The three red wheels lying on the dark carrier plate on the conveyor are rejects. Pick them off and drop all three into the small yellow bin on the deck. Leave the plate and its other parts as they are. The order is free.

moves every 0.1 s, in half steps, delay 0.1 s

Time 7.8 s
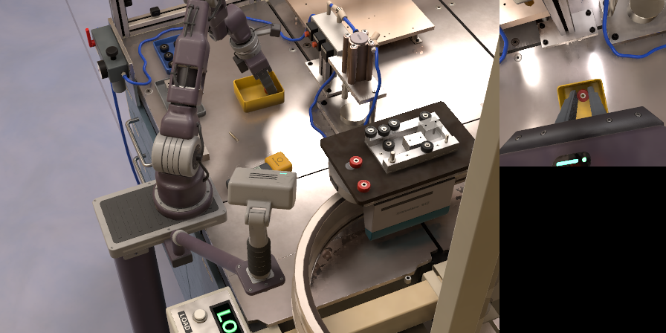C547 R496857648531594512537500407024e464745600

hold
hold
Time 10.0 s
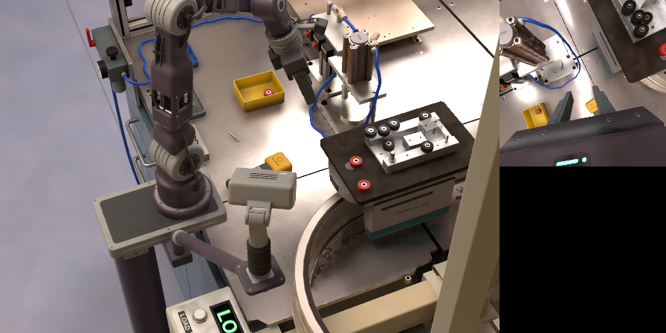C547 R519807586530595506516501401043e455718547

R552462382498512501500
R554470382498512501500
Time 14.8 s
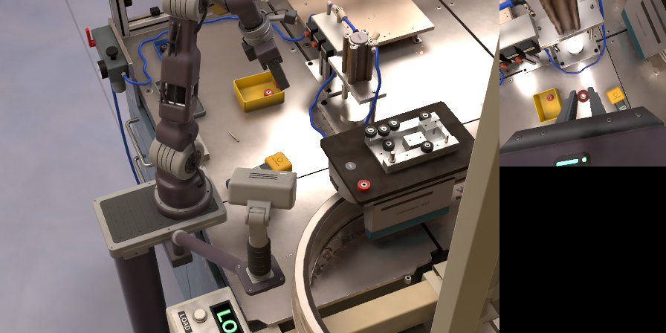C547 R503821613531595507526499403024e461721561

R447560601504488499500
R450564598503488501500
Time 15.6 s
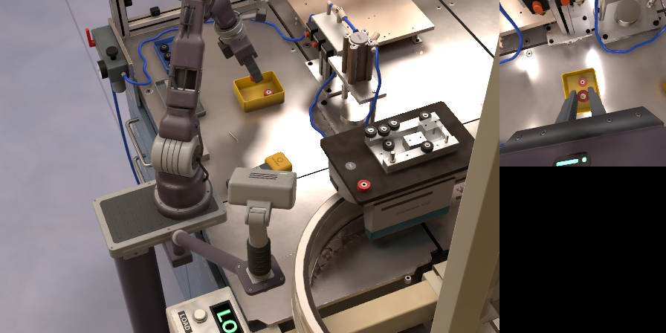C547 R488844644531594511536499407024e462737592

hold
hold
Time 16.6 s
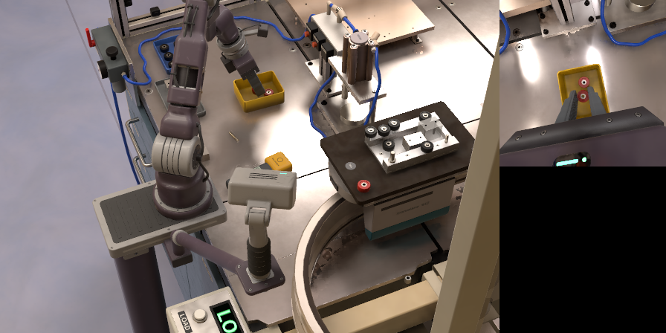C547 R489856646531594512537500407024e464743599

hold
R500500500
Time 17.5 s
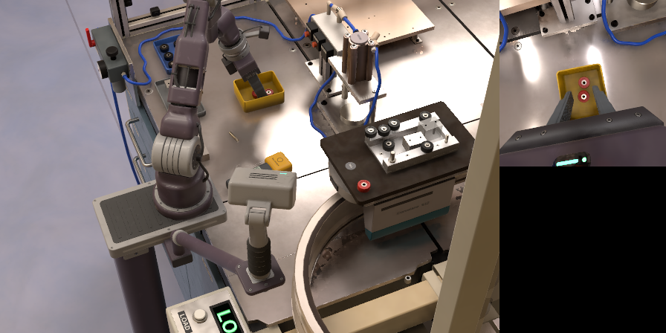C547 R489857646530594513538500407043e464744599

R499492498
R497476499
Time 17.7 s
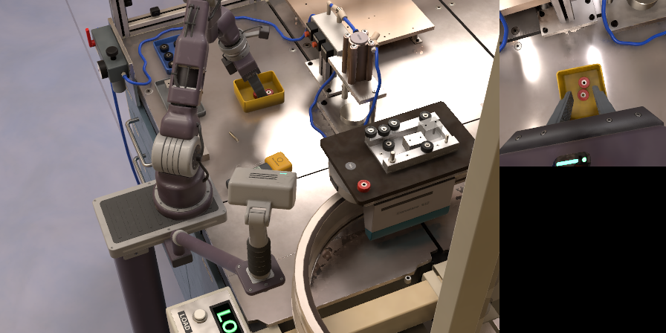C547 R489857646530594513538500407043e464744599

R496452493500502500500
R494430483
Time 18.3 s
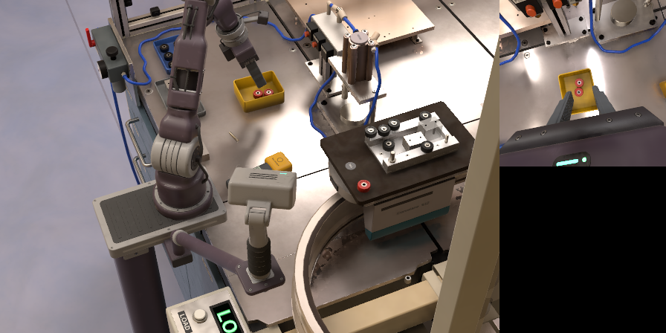C547 R490840640531594512534501406043e464733586

R541432405498514501500
R544438402498516501500
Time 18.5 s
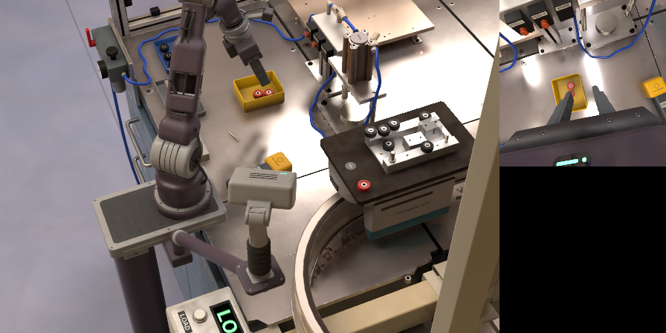C547 R493833632531594511531501405043e464728577

R547440399498516501500
R549444398498516501500
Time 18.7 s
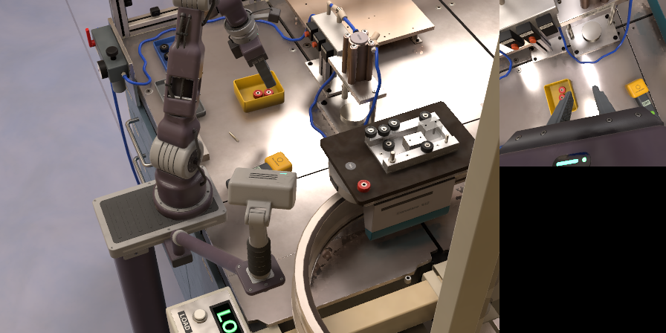C547 R497827623531595510526501404043e463724569

R549446398498514501500
R548446396498514501500
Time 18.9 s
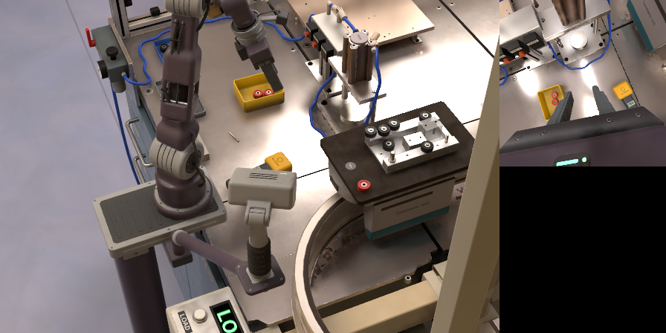C547 R501821613531595508522502402043e461721560

R548448396498514501500
R550450394496516501500
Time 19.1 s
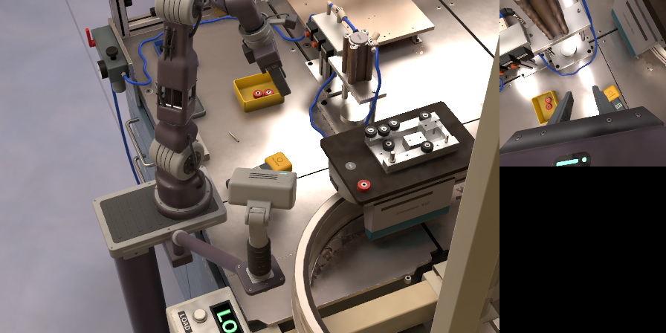C547 R505816603531595507518502402043e457719553

R550452394496516501500
R550456394497516499500
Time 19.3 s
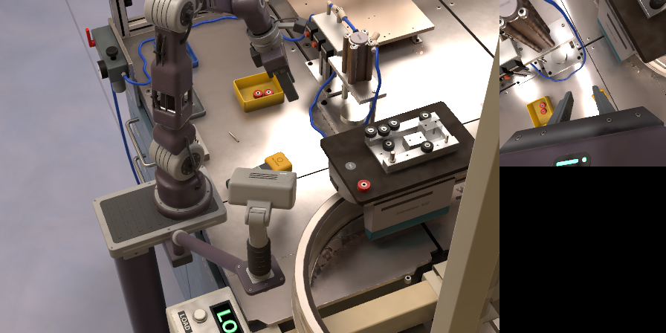C547 R510811594531595506513502401043e454718547

R552460393497514499500
R553464390497514499500
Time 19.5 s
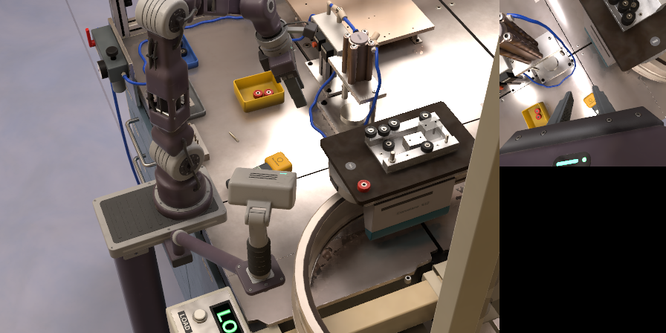C547 R514807584531595504508502400043e451718543

R553468390498516501500
R552474387496516501500
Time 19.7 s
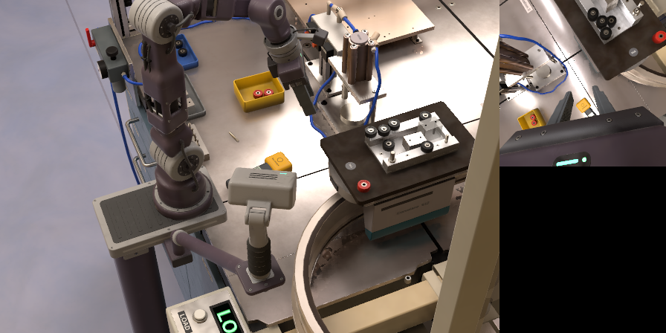C547 R519803574531595503504502400043e449718540

R553480386496516501500
R555486383497516499500
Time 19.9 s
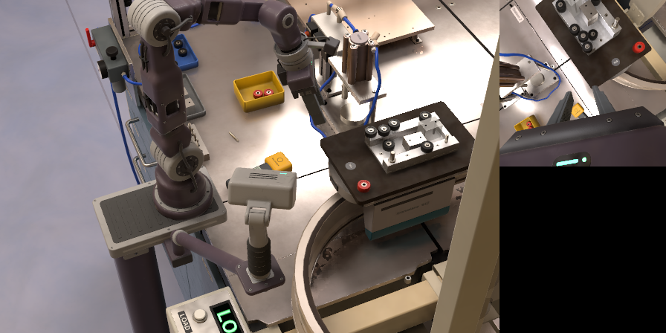C547 R524801564530595501499502400043e449718540

R555492385497516499500
R557496383497514499500
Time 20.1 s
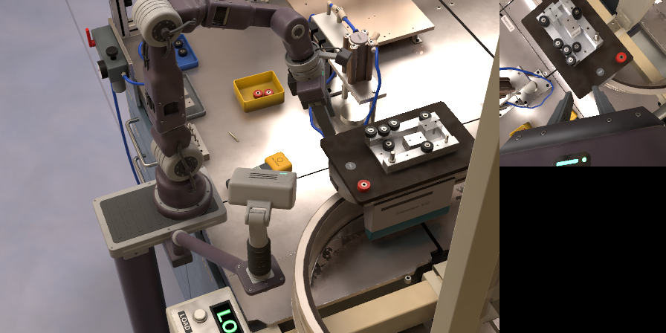C547 R529799553530596500495501400043e450718540

R554504388496514499500
R550514400496512499500
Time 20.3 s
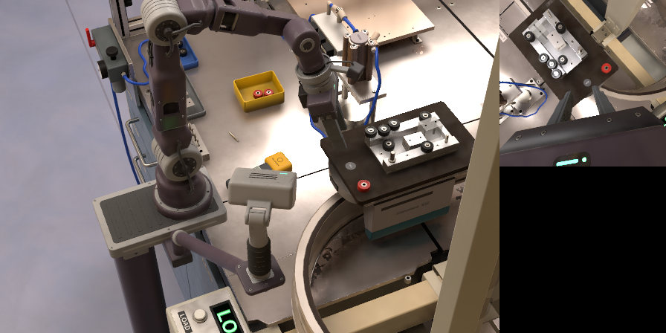C547 R534799542530595498490501400043e454718541

R540524422
R528532449
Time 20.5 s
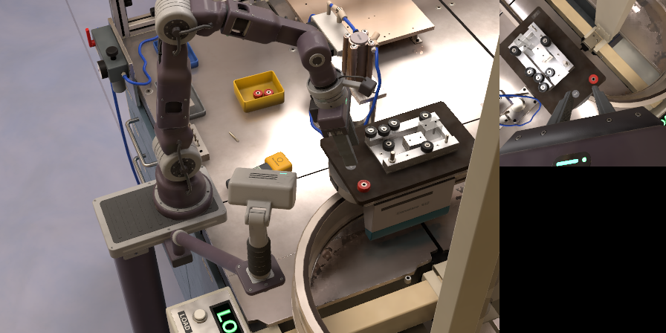C547 R538800533529596497486501401043e459719542

R516528472
hold
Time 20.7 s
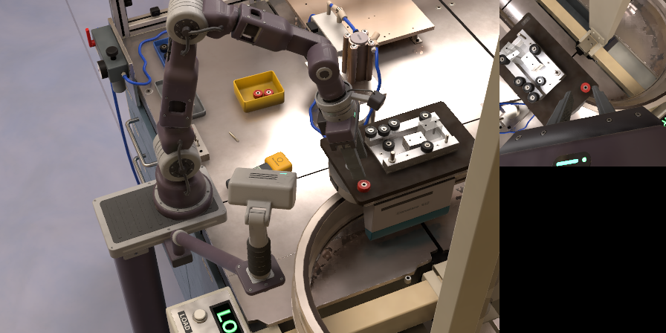C547 R541802527529596496485500401043e464719542

R503506495500502500500
hold
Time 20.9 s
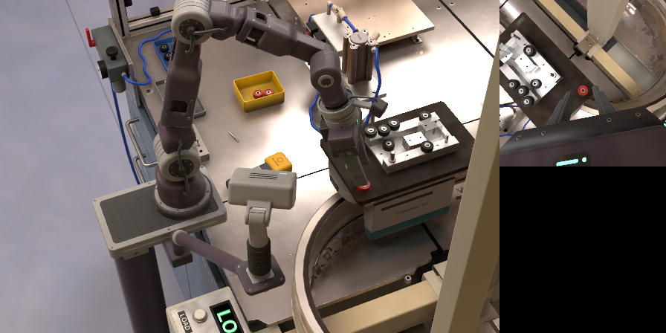C547 R542804526529595496485500401043e465720542

R502500499
hold
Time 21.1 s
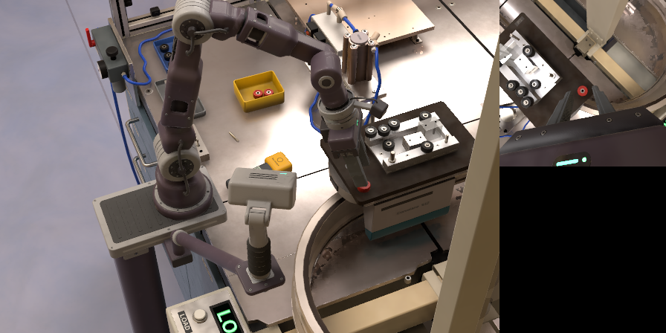C547 R542805526529596496485500401043e466720543

R502502499
R504512501
R506524500
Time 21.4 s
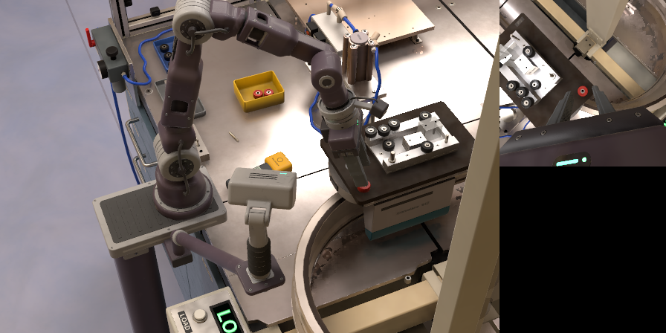C547 R542805526529595496484500401043e466720543

R509532501
R508536499500498500500
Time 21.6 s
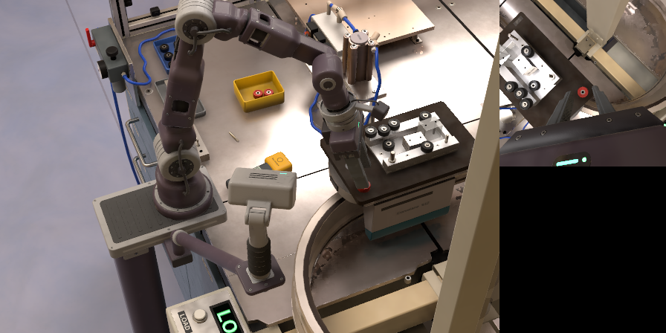C547 R543807526529596496484500401043e467720543

R506532500
R504524499
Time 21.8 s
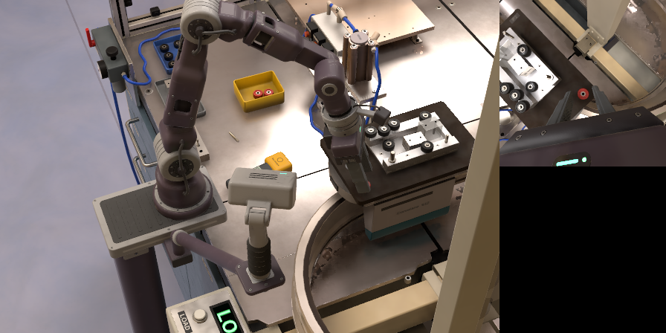C547 R544810526529596496485500401043e470720543

R503514501
hold
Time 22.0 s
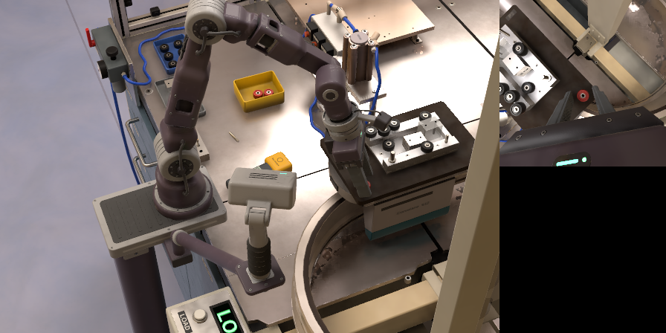C547 R544813526529596496485500401043e471721544

hold
hold
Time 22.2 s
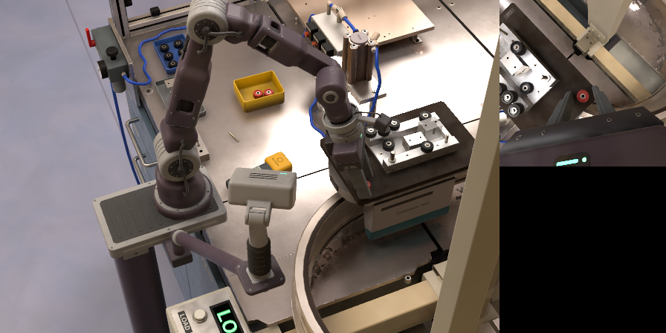C547 R544814526529596496485500401043e472721544

R500500500499500498460
R500500500499500498460
R500500500500500500460
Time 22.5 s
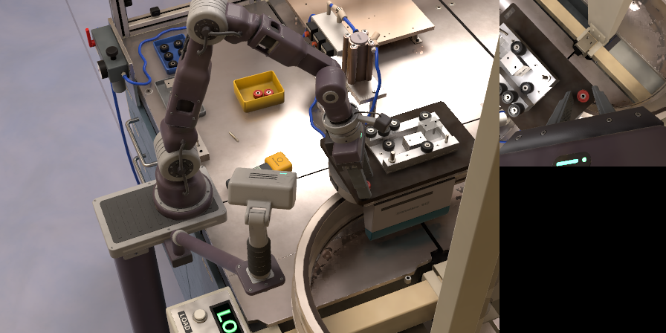C547 R544813526530595496485500401043e471721544

R500500500500500500465
hold
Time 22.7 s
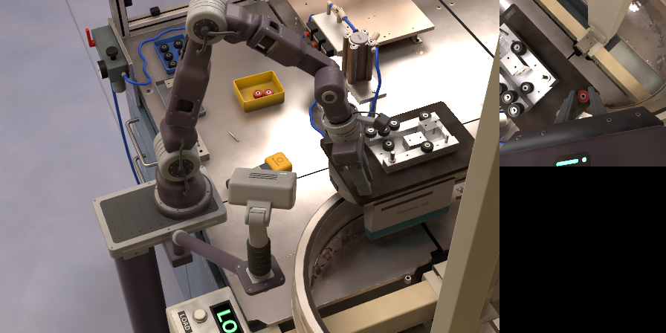C547 R544813526530595496485500401025e471721544

hold
R498490501
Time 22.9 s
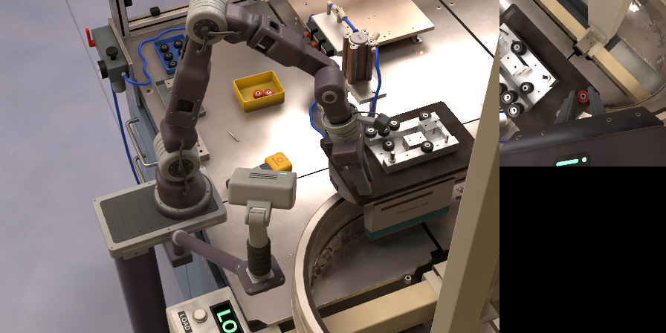C547 R544814526530595496485500401024e471721544

R494472502
R485456518500498500500
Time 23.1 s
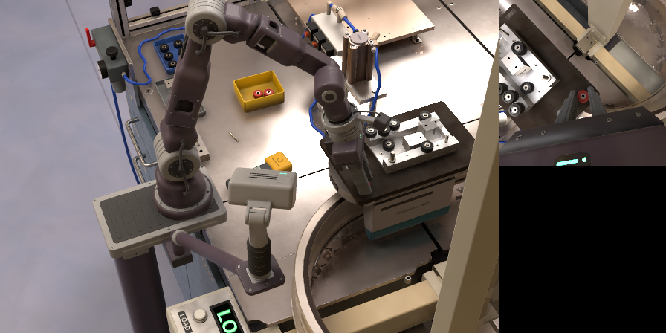C547 R544812526530595496485500401024e471721544

R469448541500496500500
R454456572500492500500
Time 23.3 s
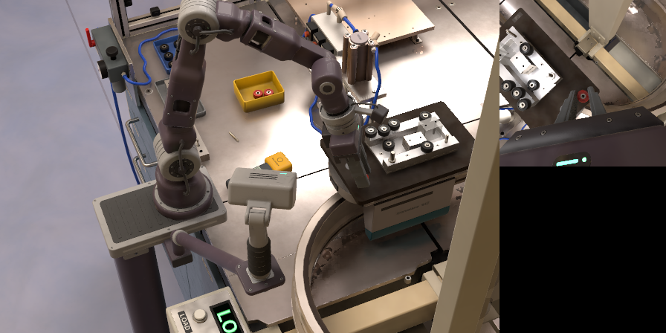C547 R543808528530595496486500401024e468720543

R444470592501488502500
R440486606501486502500
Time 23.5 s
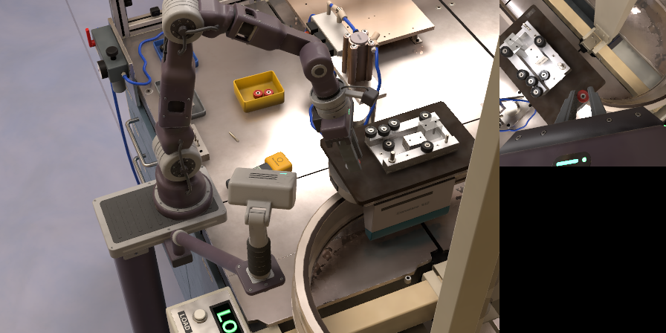C547 R538803535531595496489500401024e461719542

R437498611501486502500
R436506615502484499500
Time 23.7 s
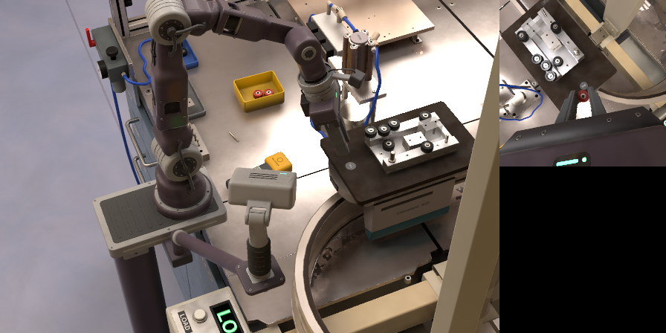C547 R532802545531595497493499400024e454718541

R434512616503484501500
R436518615503484501500
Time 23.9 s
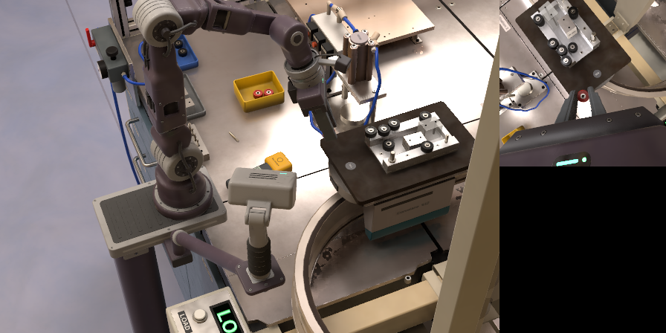C547 R526803556532595498498499400024e450718540

R436524615503486501500
R438530613503484501500
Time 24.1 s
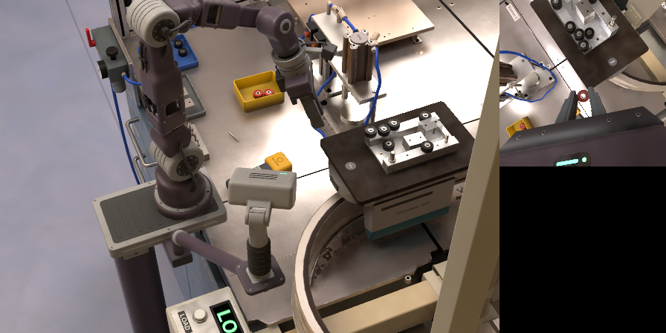C547 R521804567532595500503499400024e448718539

R437534611503484501500
R437538611503484501500
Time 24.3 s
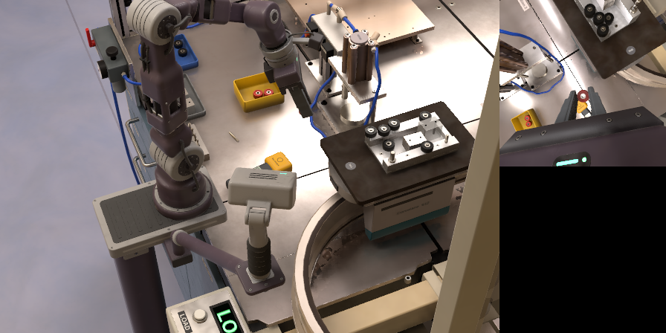C547 R516806574532595501506499400024e448718540

R439542610503484501500
R440546608503484501500
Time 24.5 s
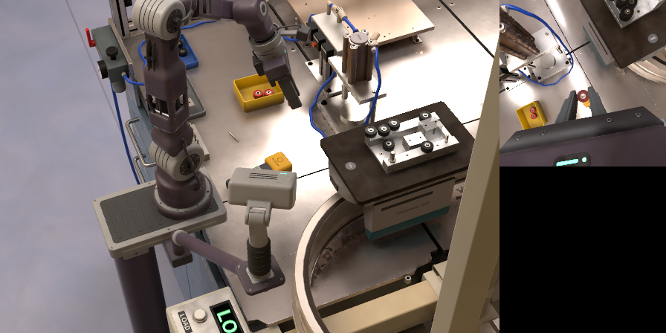C547 R509811587532595502512498401024e450718543

R440550608503486503500
R438552608503486501500
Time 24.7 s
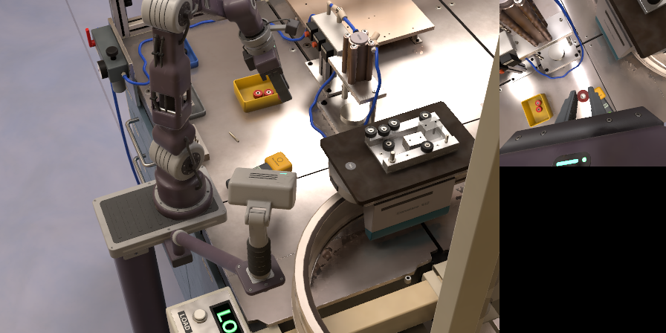C547 R504815597532595504517498401024e453718547

R440554606503484501500
R442556605503484501500
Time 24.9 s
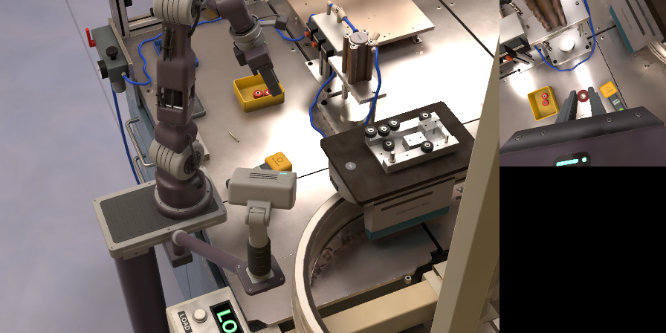C547 R498820607532595505521498402024e457720554

R443558604503484501500
R443562604503484501500
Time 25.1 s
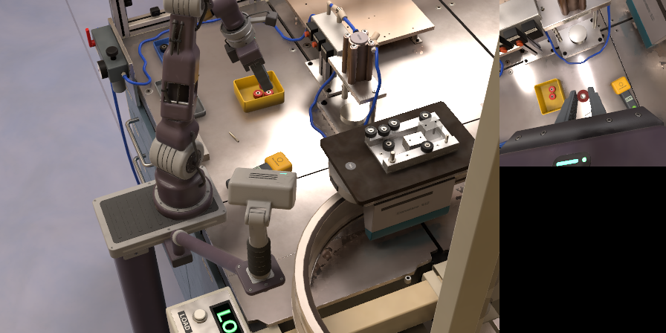C547 R493825617532595507526499403024e460722562

R444566600503484501500
R452572593503486501500
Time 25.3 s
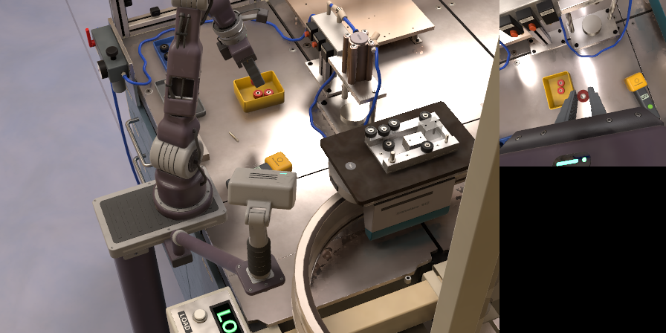C547 R488831627532594509530498405024e462725571

R461576582503488501500
R474572561
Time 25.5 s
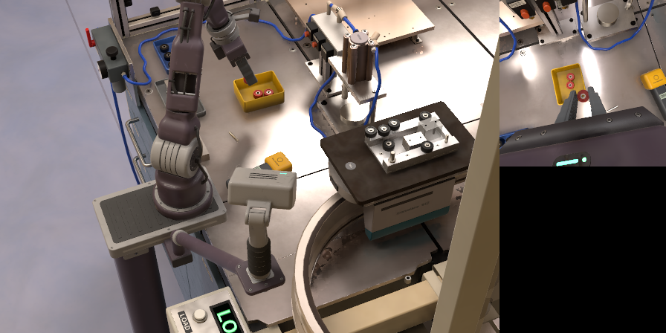C547 R484837635531594510534499406024e463729580

R485560538
R495542518501498502500
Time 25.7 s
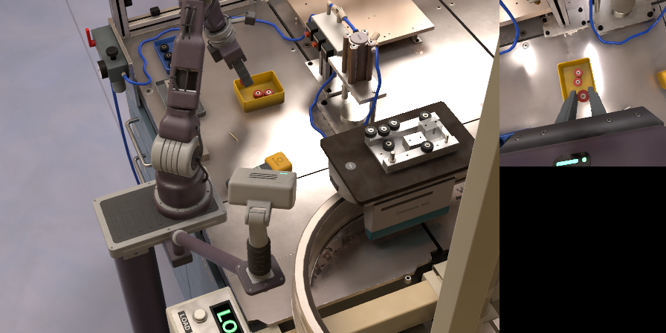C547 R481844641531595511536499407024e463734588

hold
hold
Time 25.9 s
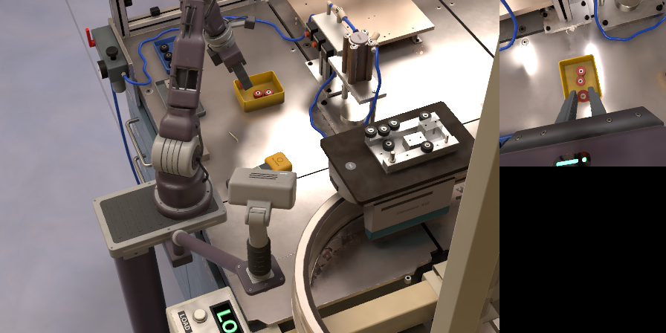C547 R481847642530595511537499407024e462737592

hold
hold
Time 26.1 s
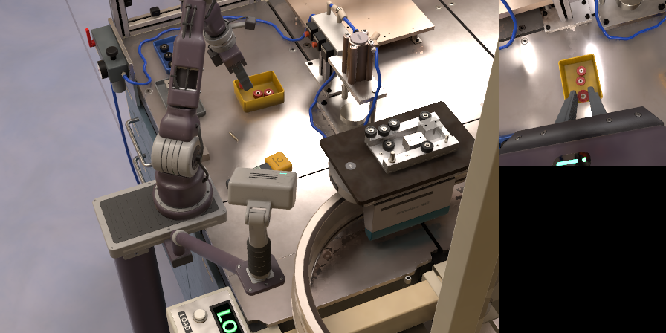C547 R481848642530595511537499407024e463737592

R503512501
R505524503
R508536504502500499500
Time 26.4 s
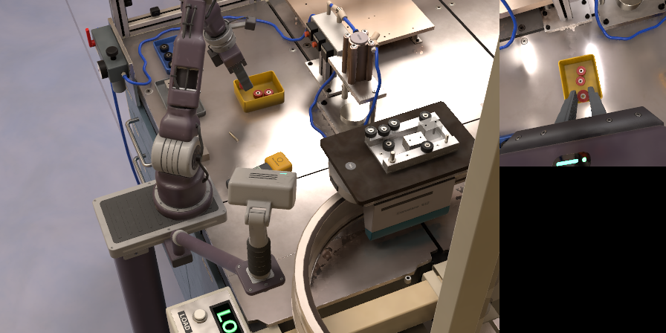C547 R481848642530595511537499407024e463738592

R508538504
R505536503
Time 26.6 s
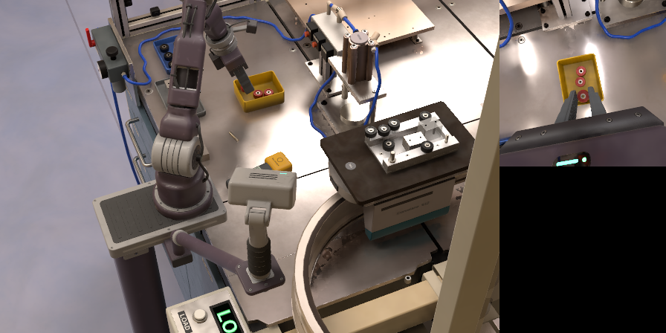C547 R482851643530595511537499407024e462739595

R504526501
R502516499
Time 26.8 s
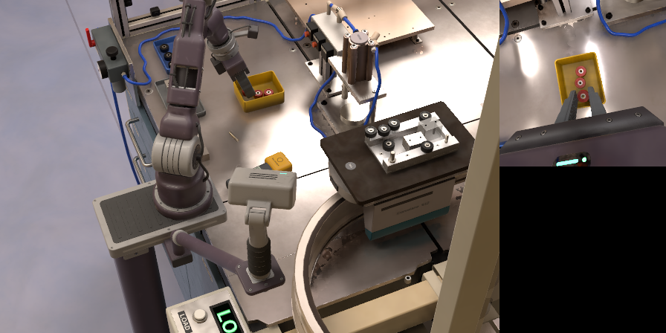C547 R483855643530595512537500407024e462741597

hold
hold
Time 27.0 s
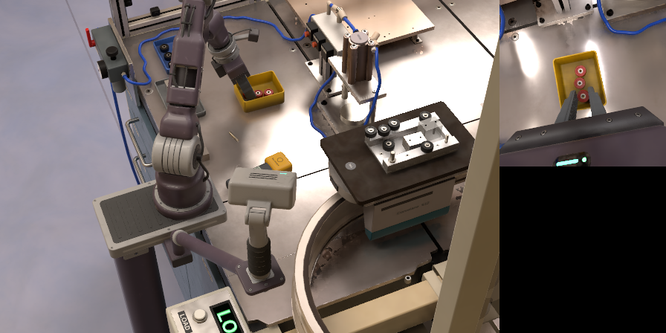C547 R483857643530595512537500407024e462742598

hold
R500500500500500500518
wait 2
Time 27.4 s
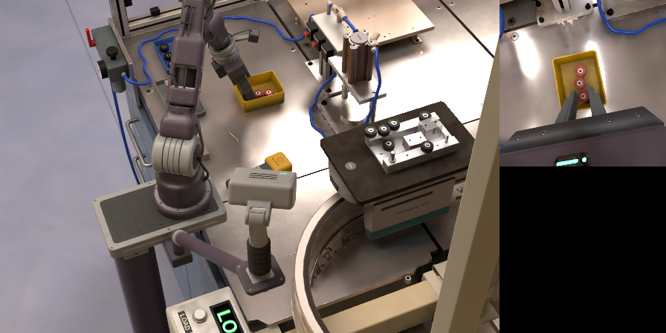C547 R483857643530595512537500407024e461742598

hold
hold
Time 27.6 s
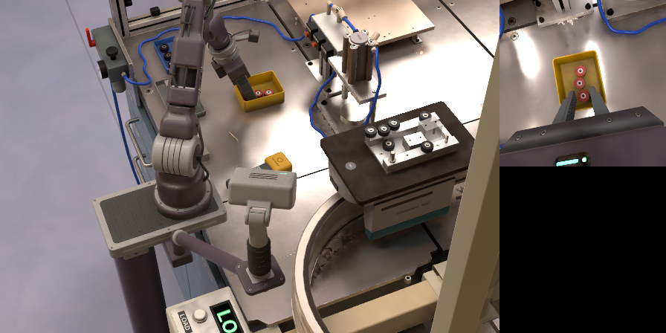C547 R483857643530595512537500407041e461742598

hold
R498490501
R496476499
